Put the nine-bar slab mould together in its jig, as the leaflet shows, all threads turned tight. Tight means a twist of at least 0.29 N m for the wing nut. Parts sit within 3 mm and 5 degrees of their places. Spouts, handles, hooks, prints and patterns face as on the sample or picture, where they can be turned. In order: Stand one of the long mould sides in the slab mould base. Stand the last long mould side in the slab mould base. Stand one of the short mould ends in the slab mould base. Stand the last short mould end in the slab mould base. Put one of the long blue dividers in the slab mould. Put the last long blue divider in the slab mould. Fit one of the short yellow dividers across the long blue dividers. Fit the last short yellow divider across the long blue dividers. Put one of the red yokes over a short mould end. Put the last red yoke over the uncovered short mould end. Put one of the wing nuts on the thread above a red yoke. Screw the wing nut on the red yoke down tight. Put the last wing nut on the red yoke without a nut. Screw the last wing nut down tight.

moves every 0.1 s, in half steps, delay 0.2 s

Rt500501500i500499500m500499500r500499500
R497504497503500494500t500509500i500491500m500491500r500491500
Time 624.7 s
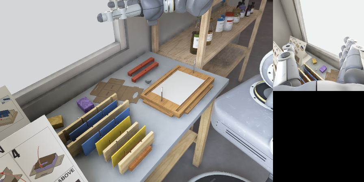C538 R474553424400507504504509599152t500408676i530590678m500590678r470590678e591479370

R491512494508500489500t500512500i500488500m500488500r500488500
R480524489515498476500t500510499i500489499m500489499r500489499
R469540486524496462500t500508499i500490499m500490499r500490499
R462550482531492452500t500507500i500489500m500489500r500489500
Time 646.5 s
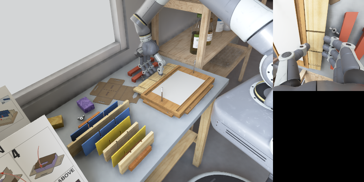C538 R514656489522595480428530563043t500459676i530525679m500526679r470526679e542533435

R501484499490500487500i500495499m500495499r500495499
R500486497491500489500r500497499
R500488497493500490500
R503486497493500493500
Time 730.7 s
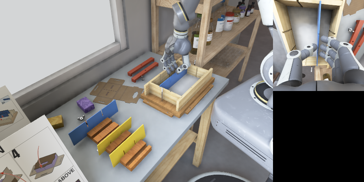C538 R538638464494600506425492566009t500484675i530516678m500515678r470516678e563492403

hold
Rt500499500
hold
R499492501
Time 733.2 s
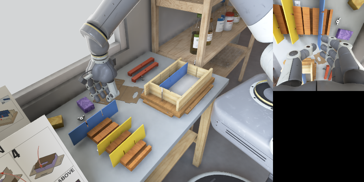C538 R458633410494600506425491566012t500482676i530516678m500516678r470516678e532502372

R477542486
R494530497
R501516501
R503508500
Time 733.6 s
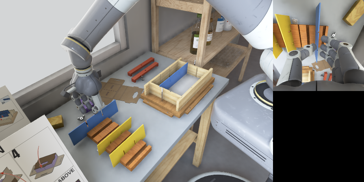C538 R446639402494600506425491566012t500482676i530516678m500516678r470516678e524510369

Re499502493
R500500500
hold
hold
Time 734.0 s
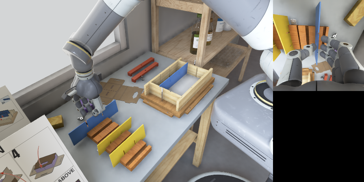C538 R446641402493600506425491566012t500482676i530516678m500516678r470516678e523511369

R499510501
R499520501
R499526501
R501526501
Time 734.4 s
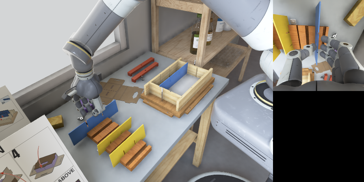C538 R446642402493600506425490566012t500482676i530516678m500516678r470516678e522511369

R501524501
R500518500
R500510500
hold
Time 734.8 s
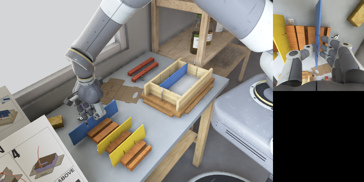C538 R446648402493600506425491566012t500482676i530516678m500516678r470516678e520514369

hold
R500500500
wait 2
Rt500504500i500495500m500495500r500495500
hold
Rt500504500i500495500r500494500
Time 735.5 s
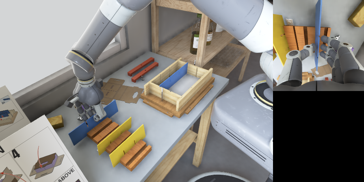C538 R446649402493600506425490566012t500482676i530516678m500516678r470516678e519515369

Rt500505500i500494500m500495500r500494500
Rt500499500i500495500m500495500r500495500
Rr500499500
Rt500507497i500497498m500498499r500496498
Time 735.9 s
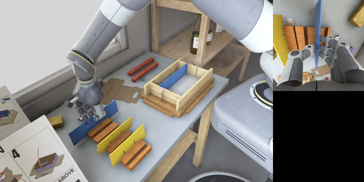C538 R446649402493600506425490566002t500485676i530510679m500510678r470510679e519515369

Rt500516493i500495496m500496497r500493496
Rt500521491i500492496m500494497r500491496
Rm500493497r500491496
R500494500t500518492m500493497r500490496
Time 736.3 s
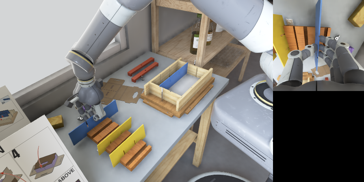C538 R446649402493600506425491566000t500486675i530509678m500509677r470508678e519515369

R500482500i500491496
R501466501
R501450501
R500436500
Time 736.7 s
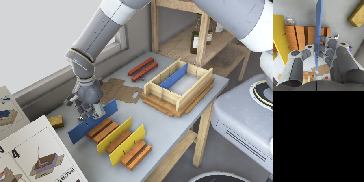C538 R446647402493600506425491566000t500487675i530509678m500509677r470508678e520514369

R500428500
R500436500
R500456500
R500478500
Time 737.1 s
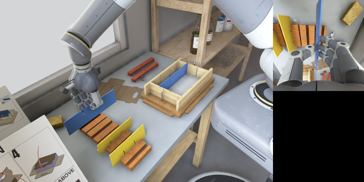C538 R446633402492600506425490566000t500487675i530509678m500509677r470508678e526508368

R500492500
R500496500
hold
hold
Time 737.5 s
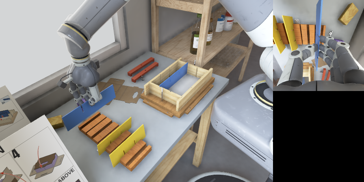C538 R446628402493600506425490566000t500487675i530509678m500509677r470508678e528505368

hold
R501486501
R509472506
R534466517
R564470532501500501500
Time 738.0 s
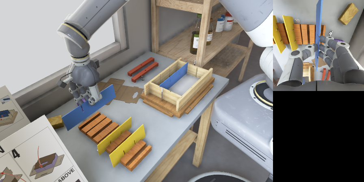C538 R446627402493600506425491566000t500487675i530509678m500509677r470508678e529505368

R584480543
R595492548501500501500
R597500550
R598500551503500500500
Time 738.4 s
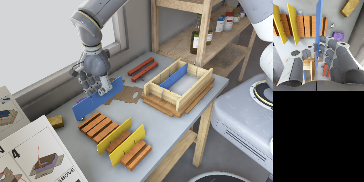C538 R458621409491599507425489565000t500487675i530509678m500509677r470508678e539497370

R598500551
R600500550e551476511
R598500551501500501500e550478509
R597500550
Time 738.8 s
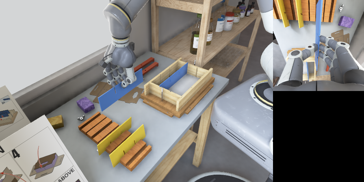C538 R480621420490599508425487565000t500487675i530509678m500509677r470508678e551489374

R597500550503500500500
R598500551
R597498550501500501500
R598498551501500501500
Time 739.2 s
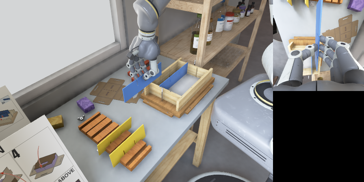C538 R502621431489599510425485565000t500487675i530509678m500509677r470508678e563485377

R600500550
R597500550503500500500
R597500550
R595504548501502501500
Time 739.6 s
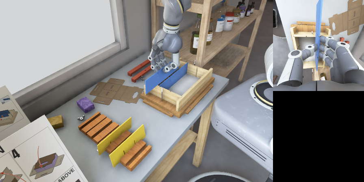C538 R524621442487599510425484565000t500487675i530509678m500509677r470508678e574482380

R581518543
R563532533501500499500
R534536519
R513530507
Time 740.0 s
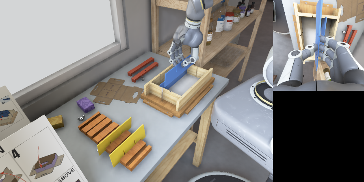C538 R544622453486598512426482565000t500487675i530509678m500509677r470508678e579481383

R501516499
R499506499
hold
hold
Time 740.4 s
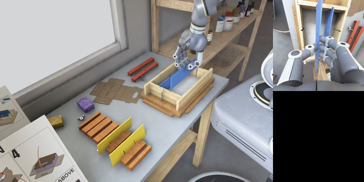C538 R549629455487598512426482565000t500487675i530509678m500509677r470508678e576483388

R500500500
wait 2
R500502500503500500500
R500504500504500499500
R500506500
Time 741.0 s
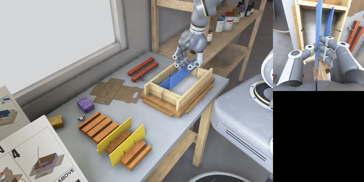C538 R548629455487598512426482565000t500487675i530509678m500509677r470508678e575483388

R500508500
R499508499
R500506497
R500506497
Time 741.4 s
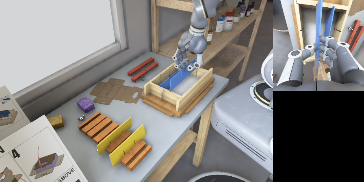C538 R548630455487598514426481564000t500487675i530509678m500509677r470508678e575483389

R500506500499500501500
R500506503
R501508501499500501500
hold
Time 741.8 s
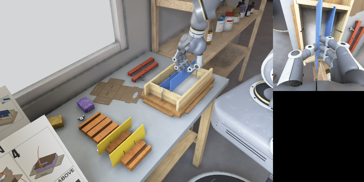C538 R548632455487598514426481564000t500487675i530509678m500509677r470508678e574484390

hold
hold
R501508501
R501520501
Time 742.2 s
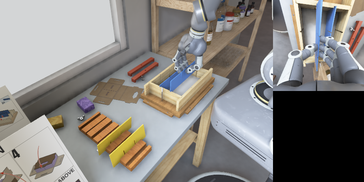C538 R548633455487598513426481564000t500487675i530509678m500509677r470508678e574484391

R500530500
R499534499
R500536500e482516530
R500534500
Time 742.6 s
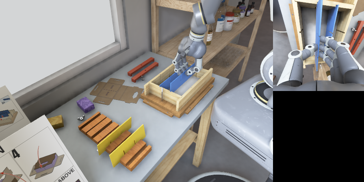C538 R548637455487598513426481564000t500487675i530509678m500509677r470508678e572486395

R500526500
R500514500
R500508500
R500504500
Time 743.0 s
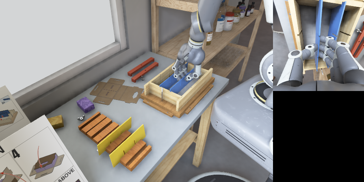C538 R548644455487598513426481564000t500487675i530509678m500509677r470508678e569489401

hold
hold
R500500500t500513494i500493497m500494497r500492496
R500498500t500504498i500498499m500498499r500497499
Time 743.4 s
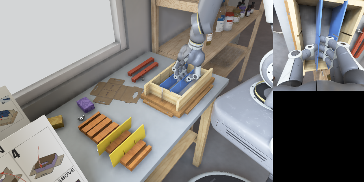C538 R548645455486598513426481564000t500487675i530509678m500509677r470508678e569489402

R500496500t500499500i500501500m500501500r500501500
R500494500t500498500i500502500m500502500r500502500
R500486500t500497500i500503500m500503500r500503500
R500476500t500496500i500504500m500504500r500504500
R500470500
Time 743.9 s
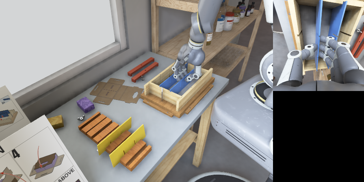C538 R548644455487598513426481564003t500485676i530511678m500511678r470510678e569489401

R500472500t500499500i500504500m500503500r500505500
R500482500m500503500
hold
Rt500499500
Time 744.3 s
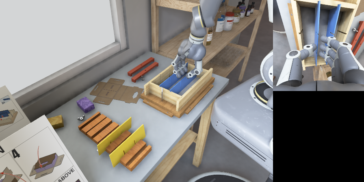C538 R548638455486598513426481564010t500482676i530515678m500515678r470515678e571487396

hold
R500498500
R499488499
R494476492
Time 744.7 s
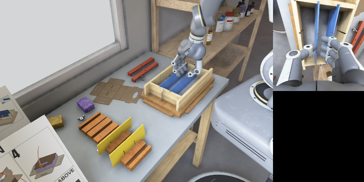C538 R548638455487598513426481564012t500481676i530516678m500516678r470517678e571486395

R477472469
R458476445499500499500
R443488427
R435496420497500497500
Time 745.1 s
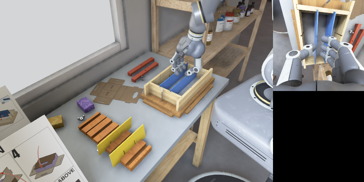C538 R545633450486598513426481564012t500481676i530516678m500516678r470517678e572484390

R433500417
R434500416
R434500416499500499500
R434498416496500499500
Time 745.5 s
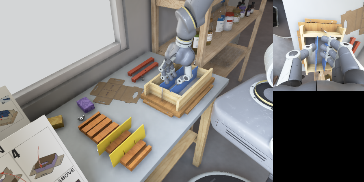C538 R531632433488599512425483565012t500481676i530516678m500516678r470517678e571483380

R434500416
R435500417497500500500
R434498416499500499500e473506462
R434500416497500497500e471508461
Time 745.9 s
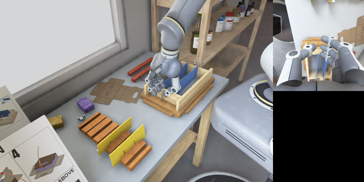C538 R516632414489599510425485565012t500481676i530516678m500516678r470517678e568483372

R434500416e473510465
R435500417497500500500e473510465
R434498416497500500500
R434500416496500499500
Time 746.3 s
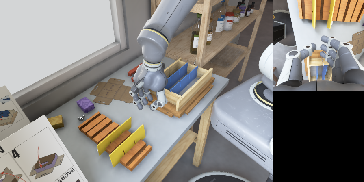C538 R501632395491599510425487565012t500481676i530516678m500516678r470517678e562484364

R434500419
R434500419497500500500
R437504419497500500500
R441512423497500500500
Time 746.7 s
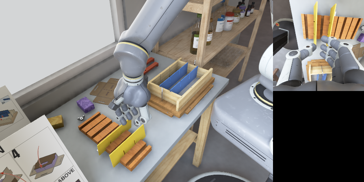C538 R486632377492599508425489566012t500481676i530516678m500516678r470517678e555488356

R458526448
R478538473
R493534490
R499522499
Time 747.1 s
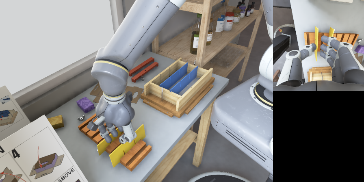C538 R475636363493600507425490566012t500481676i530516678m500516678r470517678e547493348

R501512501
R501504501
hold
hold
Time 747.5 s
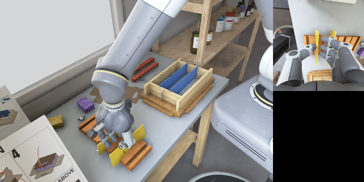C538 R475641362493600507425490566012t500481676i530516678m500516678r470517678e542496347

R500510503499500499500
R500522503
R499528501
R500528500
R501524501
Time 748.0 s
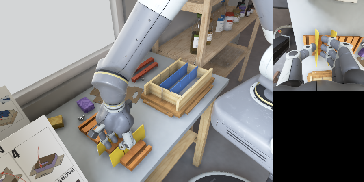C538 R475643362493600506425491566012t500481676i530516678m500516678r470517678e540497348

R501518501
R500510500
hold
R500502500
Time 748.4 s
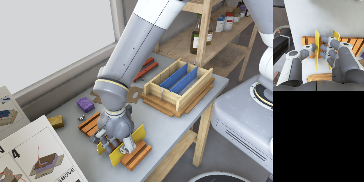C538 R475649362493600506425491566012t500481676i530516678m500516678r470517678e537500347

hold
hold
hold
Rt500504500i500495500m500496500r500495500
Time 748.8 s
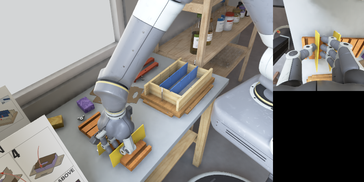C538 R475649362493600506425491566012t500481676i530516678m500516678r470517678e536500347

hold
Rt500504500i500495500m500496500r500494500
Rt500504500i500495500m500496500r500494500
Rt500499500i500495500m500496500r500494500
Rt500499500i500496500m500496500
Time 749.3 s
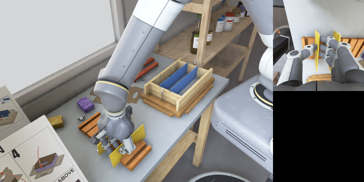C538 R475649362493600506425491566006t500484676i530512678m500513678r470512678e536500348

R500494500t500501500i500499500m500501500r500499499
R500482500t500509497i500498499m500498499r500497498
R500466500t500517493i500494497m500495497r500494497
R501450499t500520491i500491496m500492497r500490496e534478494
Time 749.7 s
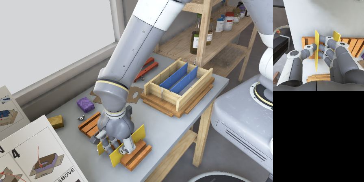C538 R475649362493600506425491566003t500483676i530508678m500509678r470508679e537500348

R501438501i500490496m500492497
R500430500r500489496
R500436500
R500456500
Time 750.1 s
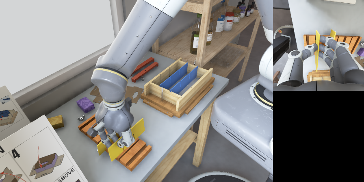C538 R475638362493600506425491566000t500487675i530509678m500509677r470508678e544495347

R500478500
R499490501
hold
hold
